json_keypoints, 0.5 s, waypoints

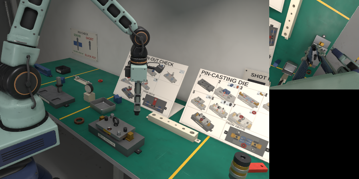R 421 -137 183, 2 -1 -100, -66 -75 0, 17. Base. Camera -105 -682 601, 62 66 -42, 75 -67 5
{"arm": {"points": [419.4, -135.7, 303.3, 433.7, -123.5, 183.3, 409.2, -151.3, 183.3]}, "base": [0.0, 0.0, 0.000]}

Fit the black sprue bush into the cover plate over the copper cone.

{"arm": {"points": [331.8, -73.7, 273.8, 338.0, -61.5, 153.8, 326.9, -86.9, 153.9]}, "base": [0.0, 0.1, 0.000]}
